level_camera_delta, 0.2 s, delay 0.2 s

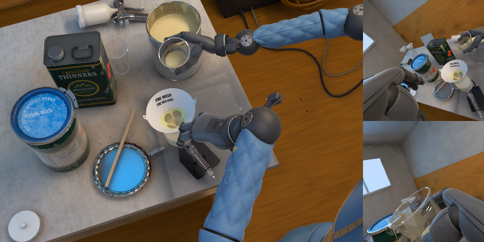R -105 1152 782, -76 42 -49, -62 -28 73, 49, tips 16 11 123, 26 77 124, 6 76 125, -15 79 121. L 6 982 449, 0 100 0, 89 0 -45, 96, tips 17 13 122, 29 -106 123, 6 -107 125, -18 -107 121. Camera 1482, -6 89 46, 100 6 0

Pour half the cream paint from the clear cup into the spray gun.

R568556504468500498485t501519498i499489498m500490498r500498500 L501500500500500500500
